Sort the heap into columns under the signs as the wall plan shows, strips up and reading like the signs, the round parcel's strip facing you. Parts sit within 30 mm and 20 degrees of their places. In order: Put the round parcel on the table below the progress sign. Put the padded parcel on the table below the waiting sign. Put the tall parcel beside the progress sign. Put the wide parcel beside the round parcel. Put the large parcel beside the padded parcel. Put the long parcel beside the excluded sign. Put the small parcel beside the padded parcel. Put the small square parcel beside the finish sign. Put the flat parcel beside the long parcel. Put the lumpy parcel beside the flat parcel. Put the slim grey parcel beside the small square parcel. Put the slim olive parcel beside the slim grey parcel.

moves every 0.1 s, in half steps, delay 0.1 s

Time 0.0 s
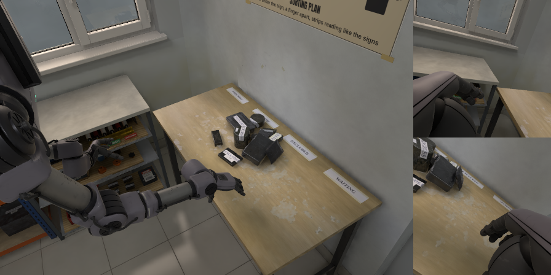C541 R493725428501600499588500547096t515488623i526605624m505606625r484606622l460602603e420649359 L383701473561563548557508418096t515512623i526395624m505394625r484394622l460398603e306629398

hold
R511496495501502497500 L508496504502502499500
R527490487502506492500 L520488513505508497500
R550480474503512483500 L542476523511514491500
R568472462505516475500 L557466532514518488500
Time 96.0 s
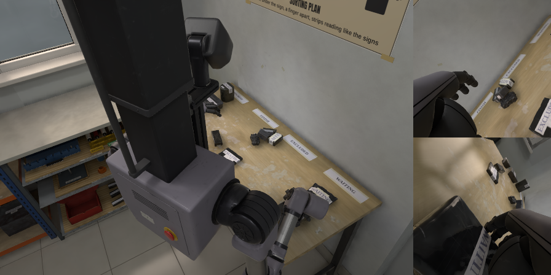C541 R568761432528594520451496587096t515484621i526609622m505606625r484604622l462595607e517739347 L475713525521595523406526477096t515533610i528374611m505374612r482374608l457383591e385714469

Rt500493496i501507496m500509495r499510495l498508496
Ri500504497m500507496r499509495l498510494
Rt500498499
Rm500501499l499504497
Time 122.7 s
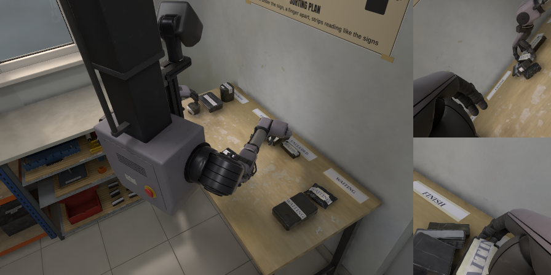C541 R565763542476594525572500570077t515501624i525593626m505593625r489540566l473538560e511714448 L455713561521595523406526477057t515489624i524417626m505418625r486417622l464417609e366714504

Rt500510500i499490500m500489500
Rt500503500i500501500m500499500
Rt501509501i500500501m500499500r500500498l500500498
Rt501516500i500497500m500496499r500500497
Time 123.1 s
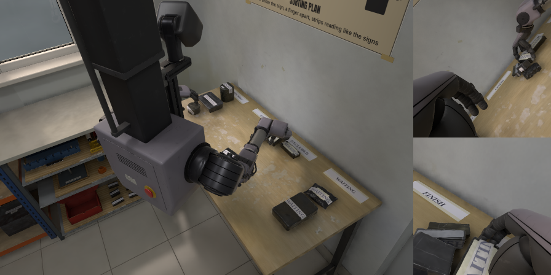C541 R565763542476594525572500570073t515503624i525591626m505590625r489540566l473538559e511714448 L455713561521595523406526477057t515489624i524417626m505418625r486417622l464417609e366714504

Rt501516500i500493500m500493499r500500497l500500497
Rm500492499r500500497
Rm500491500r500500497l500500498
Rr500500497l500500498
Rr500500497l500500498
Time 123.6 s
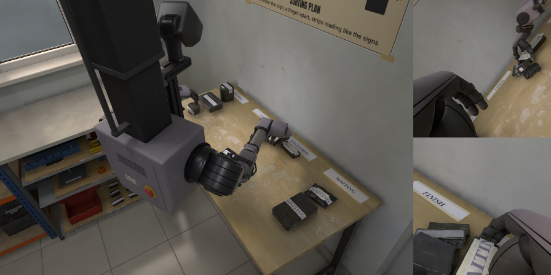C541 R565763542476594525572500570071t515505625i525591626m505590625r489540561l473538556e511714448 L455713561521595523406526477057t515489624i524417626m505418625r486417622l464417609e366714504

hold
Rr500501497l500501498
hold
R500498500
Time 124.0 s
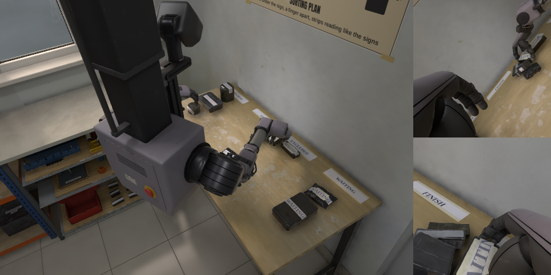C541 R565763542476594525572500570071t515505625i525591626m505590625r488541558l473538554e511714448 L455713561521595523406526477057t515489624i524417626m505418625r486417622l464417609e366714504

R500482500m500492499r500501499l500501498
R500464500
R506438491497506499500
R513428477494514499500
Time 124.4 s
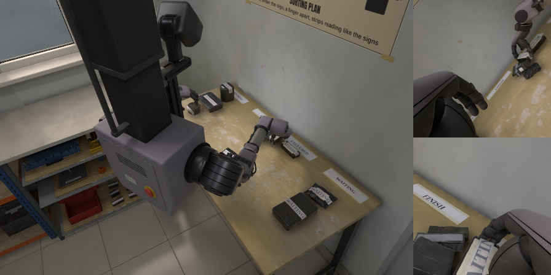C541 R565758542476594525572500569071t515505624i525591626m505590625r488542557l472539552e510714448 L455713561521595523406526477057t515489624i524417626m505418625r486417622l464417609e366714504

R529448450492530498500
R541482425489546498500
R549502410487554499500
R551504406489558498500
